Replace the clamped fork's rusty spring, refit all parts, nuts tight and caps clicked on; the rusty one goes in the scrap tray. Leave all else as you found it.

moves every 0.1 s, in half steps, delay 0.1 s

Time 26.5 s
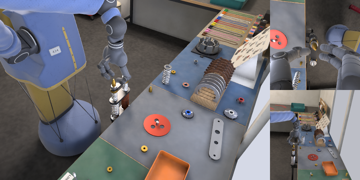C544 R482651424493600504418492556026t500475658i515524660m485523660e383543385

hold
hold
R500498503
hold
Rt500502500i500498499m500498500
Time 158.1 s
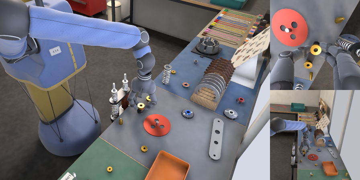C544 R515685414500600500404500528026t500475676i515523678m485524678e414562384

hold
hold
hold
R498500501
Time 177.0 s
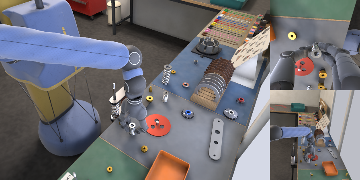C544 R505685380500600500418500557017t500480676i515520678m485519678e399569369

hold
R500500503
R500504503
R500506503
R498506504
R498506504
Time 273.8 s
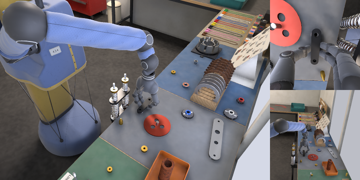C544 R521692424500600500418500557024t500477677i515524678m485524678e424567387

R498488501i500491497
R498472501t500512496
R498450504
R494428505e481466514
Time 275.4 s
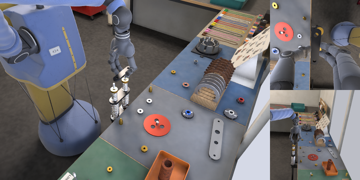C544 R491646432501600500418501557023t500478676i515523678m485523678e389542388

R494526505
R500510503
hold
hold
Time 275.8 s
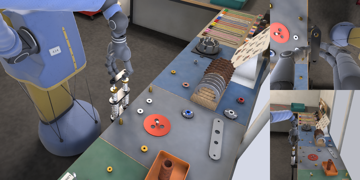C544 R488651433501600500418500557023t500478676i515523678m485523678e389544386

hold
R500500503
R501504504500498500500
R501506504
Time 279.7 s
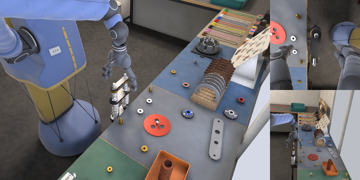C544 R488660433501600500417500556137t500419677i515579678m485579678e392548383

R500444503t500507500i500488500m500488500e486476521
R507440502498498501500t500506500i500487500m500488500
R515442504498494501500t500506500i500488500m500488500
R530454503500490500500t500507500i500487500m500488500
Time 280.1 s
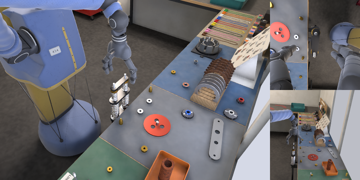C544 R489648433500600500417500556115t500428677i515565678m485566678e388543388

R545474504500482500500t500508500i500487500m500488500
R555494504500478500500t500509500i500488498m500488500
R561506505500476500500t500509500i500488492m500488495e550500530
R562512503500476500500t500510500i500488487m500488490
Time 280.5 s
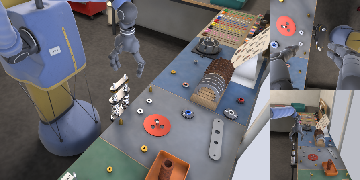C544 R498642433500600500411500545091t500437677i515549677m485551678e394540394

R564514505499476498500t500510500i500488485m500487483
R564518505499476498500t500510500i500489490m500489487
R562524503499474498500t500511493i500497495m500491492
R558534504499476498500t500512487i500498498m500497497
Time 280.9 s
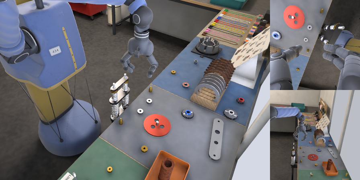C544 R512646433499600500404499528063t500449677i515533662m485534663e407541401

R552544503499480498500t500512483i500498499m500497499
R542554503500484497500t500512488e544528505
R530560503500488497500t500505499m500498500
R518564504499492498500t500499505i500496499m500496499
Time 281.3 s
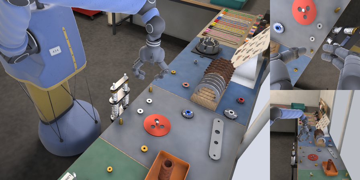C544 R524656433499600500401499512043t500465660i515531660m485530660e418546405

R510570503499496498500t500497501i500499500m500500501
R505570504t500501496m500501500
R501566502t500503495
R498562501t500503497
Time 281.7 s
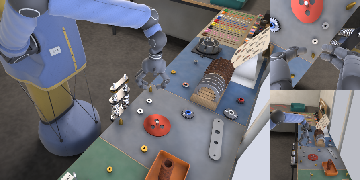C544 R527672433500600500400500508041t500465662i515529660m485528660e424553402

R498554504t500502499
R498540504e513520490
R500524503t500502500
R500512503t500501500
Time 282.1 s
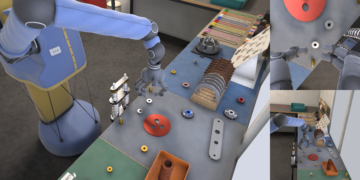C544 R527684433500600500400500508039t500468659i515529660m485529660e428559399

R500504503
hold
hold
hold
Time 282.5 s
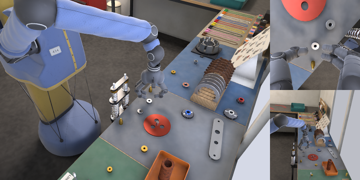C544 R527686433500600500400500508038t500469659i515529660m485529660e428560398

hold
R498512501
R498526501
R500538503
R500540503
R498532501
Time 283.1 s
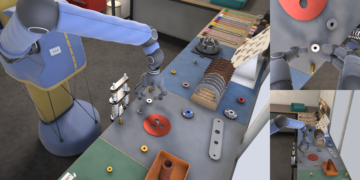C544 R527692433500600500400500508038t500469659i515529660m485529660e430563397

R498518501
R500508503
hold
hold
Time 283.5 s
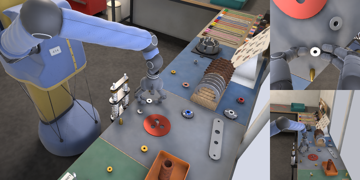C544 R527697433500600500400500508038t500469659i515529660m485529660e432566396

hold
hold
Rt500505500i500495500m500495500
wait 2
Rt500503500i500495500m500495500
Ri500495500m500495500
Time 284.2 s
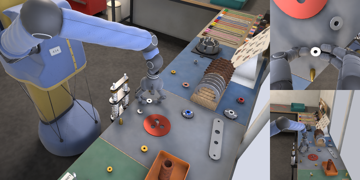C544 R527697433500600500400500508029t500473659i515525660m485525660e432566396

Rt500503500i500495500m500495500
Rt500503500i500495500m500495500
Rt500504500i500495500m500495500
Rt500499500i500499500m500500501
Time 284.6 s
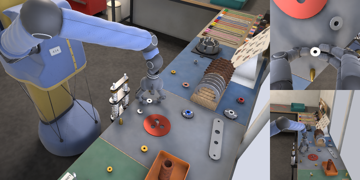C544 R527697433500600500400500508022t500475659i515520660m485520660e432566396

Rt500502499i500499499m500499499
Rt500505497i500497498m500497498
Rt500507496i500495497m500496497
R500490503t500506497m500496498
R500474503t500507498i500494498m500495498
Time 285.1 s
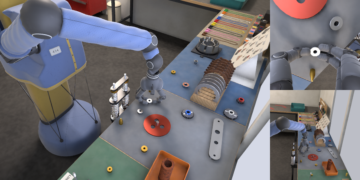C544 R527697433500600500400500508020t500477657i515519660m485519660e432566396

R495450504500494500500
R491428504500486500500e475460516
R484414505500470500500t500505498i500493497m500494498e465444524
R472410509500448500500
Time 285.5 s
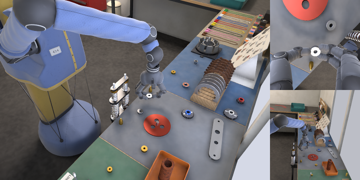C544 R526685433500600500400500500019t500477658i515519661m485519660e428561398

R463414510500428500500
R456426511500416500500
R454432512500410500500e445436533
R452434513500408503500
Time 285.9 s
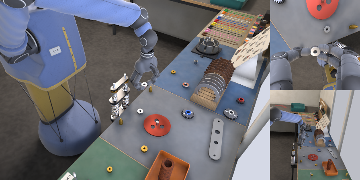C544 R517668435501600500416501446019t500477658i515519660m485518660e416546403

R451434514500408503500
R451434514500406500500
R451436511500408500500e439448538
R454434512501410502500e439450545
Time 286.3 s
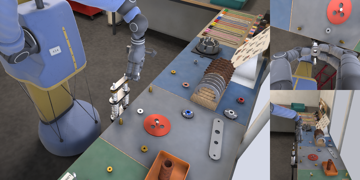C544 R507653438501600500473500404019t500477658i515519660m485518660e401532411

R455436513501410502500
R454438512500412503500
R458462511500422503500e458476517
R467500510500434500500e484510465
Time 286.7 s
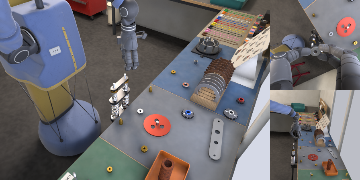C544 R496640440500600500540499408019t500477658i515519660m485518660e387521421

R479530506501456502500e507534435
R491538502501480502500e522540436
R498526504e522530456
R498508507e513514480
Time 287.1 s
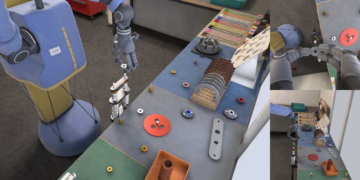C544 R493646440500600500563500422019t500477658i515519660m485518660e386525411

hold
hold
R501498502
hold
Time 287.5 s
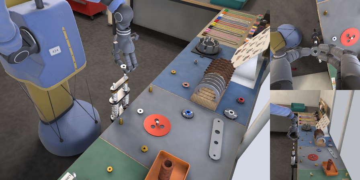C544 R492647441500600500563500422019t500477658i515519660m485518660e387527409

hold
hold
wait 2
R503512508
R507528510t500505499i500492496m500494497
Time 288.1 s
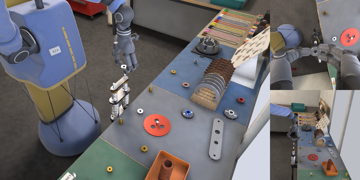C544 R493647441500600500563500422019t500477658i515519660m485518660e387527409

R508534507
R504530505
R500518503
R498502504
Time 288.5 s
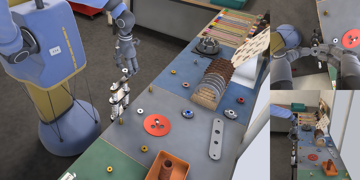C544 R494654442500600500563500422019t500477659i515519660m485518660e392530407

hold
hold
R500498503
R500502503
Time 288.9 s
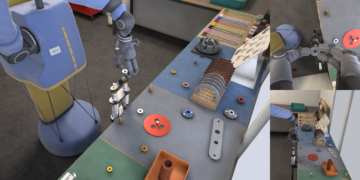C544 R494655442500600500563500422019t500477659i515519660m485518660e392530407

R500506503
R500508503
R500508503
R500508503
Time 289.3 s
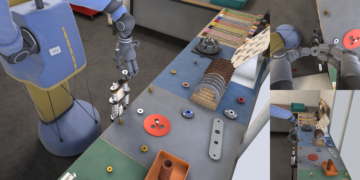C544 R494656442500600500563500422019t500477659i515519660m485518660e393531407

R500508503
R500510503
R500508503
R500508503
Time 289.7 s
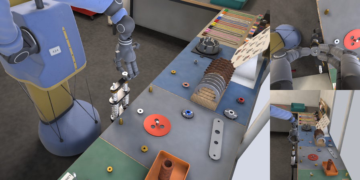C544 R494659442500600500563500422019t500477659i515519660m485518660e394532406

R500508503499500498500
R500508503
R500506503
hold
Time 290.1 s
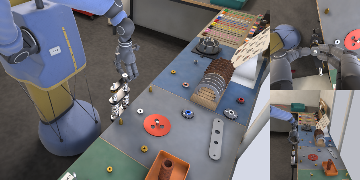C544 R494661442501600500563499422020t500476659i515519660m485518660e395532405

R500498503
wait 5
R498498504500524500500
R498498504500550500500
R500498503500572500500
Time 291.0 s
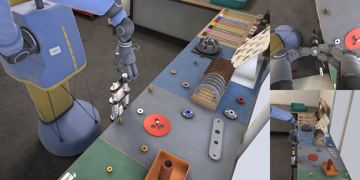C544 R494661442501600500557499418020t500476659i515519660m485518660e395533404

R500498503500588500500e512522476
R500498503500596500500
R501498504500600500500
R501498504500598500500e514526475
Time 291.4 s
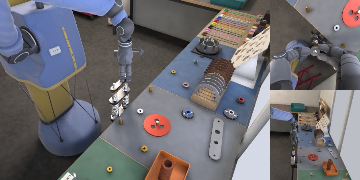C544 R494661442501600500497500400020t500476659i515519660m485518660e396537399

R502498503500598500500
R502498503500596500500e512524476
R501498502500596500500
R501498502500598500500e510524477
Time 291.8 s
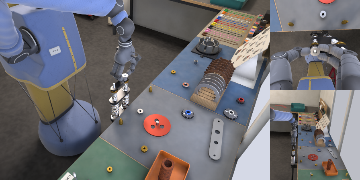C544 R494661442500600500429500429020t500476659i515519660m485518660e398542394

R501498502500598500500
R501498502500596500500e510524480
R501498502500598500500
R501498502499594498500
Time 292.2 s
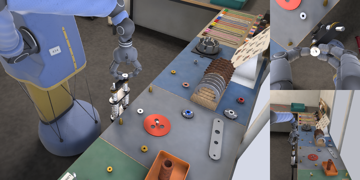C544 R494661442500600500400500496020t500476659i515519660m485518660e400547389

R500498500500594500500e508522481
R500498500500594500500
R500498500500594500500e508520484
R500498500500594500500
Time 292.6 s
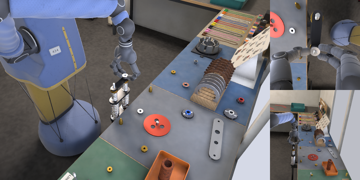C544 R494661442500600500423500564020t500476659i515519660m485518660e402552385

R500498500499592498500
R500498500497594500500e508520487
R500498500498594501500
R500498500500592500500e508520487
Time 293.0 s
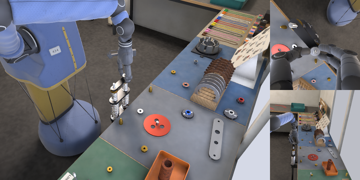C544 R494661442501600500484500599020t500476659i515519660m485519660e404556382

R498498501500592500500
R497498500500594500500e506518488
R498498501500594500500
R498498501497592500500e502506496
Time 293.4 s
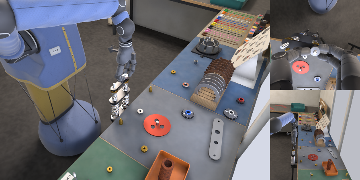C544 R494661441500600500552500585020t500476659i515519660m485518660e405560380

R498498501498588501500e494484509
R498498501500588500500e496492505
R498498501500588500500
R497498502500590500500e507518490
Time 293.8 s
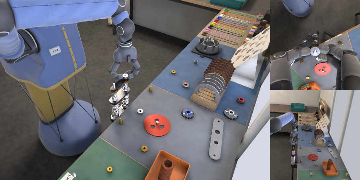C544 R494661441500600500595500532020t500476659i515519660m485518660e405559380

R497498502498574501500
R500498503498540501500
R500498503500510500500
hold
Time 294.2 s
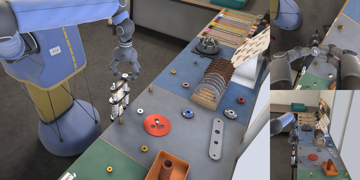C544 R494661441500600500598500481020t500476659i515519660m485518660e406561379

hold
R497498502500496500500t500503499i500496498m500497499e496492505
R497498502500490500500t500501500i500499500m500499500e493482510
R498498501500474500500t500499500i500501500m500501500e494486509
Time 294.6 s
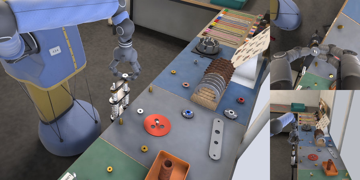C544 R494661441500600500598500482020t500476659i515519660m485518660e405561379

R500500503500458500500t500497500i500503500m500503500
R500500503500434500500t500496500i500504500m500504500
R500498503500414500500t500495500i500506500m500507500e496486511
R500496503500408500500t500498500
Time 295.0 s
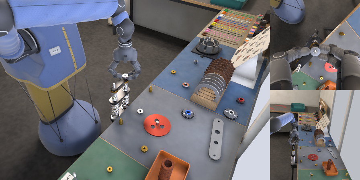C544 R494662441500600500599500514025t500473660i515522661m485521660e404558381

R500496503500406500500t500500499i500503499e492482513
R500498503500404500500
R500498503500406500500
R501498502500406500500e494482515
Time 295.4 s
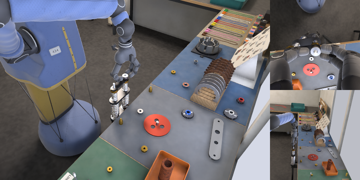C544 R494662441500600500565500576032t500472659i515526660m485526660e403553384

R501498502500406500500
R500496503499406498500
R500496503499406498500e494482515
R501498504500406500500
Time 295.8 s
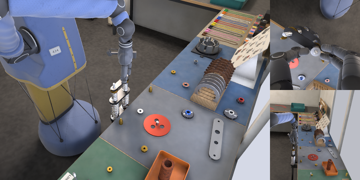C544 R494662441500600500497500600032t500472659i515527660m485526660e401549387

R501498504500404500500e496480518
R500498503500406500500
R498496504500406500500e493482518
R498498504500404500500
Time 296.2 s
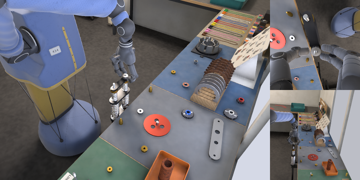C544 R495662441500600500432500573032t500472659i515527660m485526660e400544391

R500498503500408500500e493482520
R500498503500408500500
R498496504500406500500
R498498504500406500500e494480522
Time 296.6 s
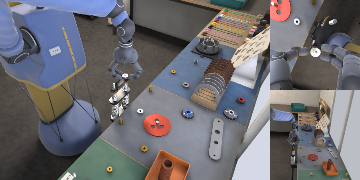C544 R495662442500600500400500509032t500472659i515527660m485526660e398540396

R500498503500404500500
R500496503500404500500
R500498503500402500500e494480525
R500498503500402500500
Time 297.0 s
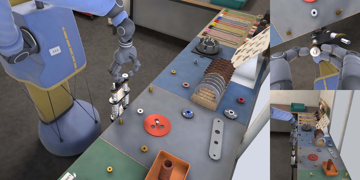C544 R494662442500600500420500440032t500472659i515527660m485526660e396535402

R498496504500402500500e493478528
R497498502500402500500
R498498501500402500500e493482528
R498498501500400500500
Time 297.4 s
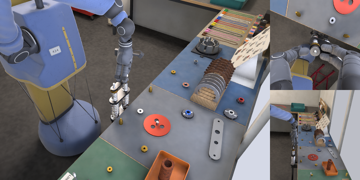C544 R494662442500600499483499402032t500472659i515527660m485526660e395530409

R500496503500400500500e494480532
R500498503501402502500
R497498502501426502500
R498498501500466500500
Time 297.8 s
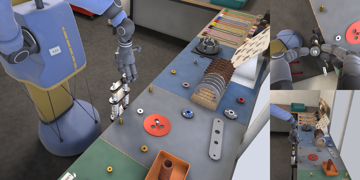C544 R494662442500600499556500417032t500472659i515527660m485526660e393525416

hold
hold
hold
Rt500507500i500495500m500495500
hold
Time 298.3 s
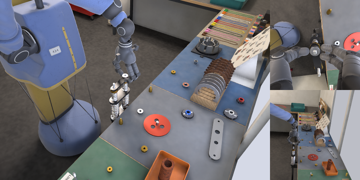C544 R494662441500600500568500427032t500472659i515527660m485526660e393525418

Rm500495500
R500498503t500499499i500495500m500495499
Rt500498499i500495500m500495499
Ri500500501m500495500
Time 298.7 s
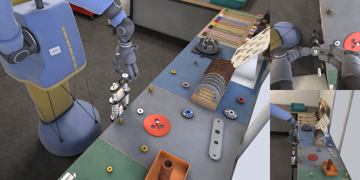C544 R494661442500600499568500427023t500476659i515522660m485521660e393525418

Ri500501500m500495500
Rt500501500i500499500m500501500
Rt500504499i500497499m500499499
Rt500505498i500496498
R500498503500512500500i500497499m500498499
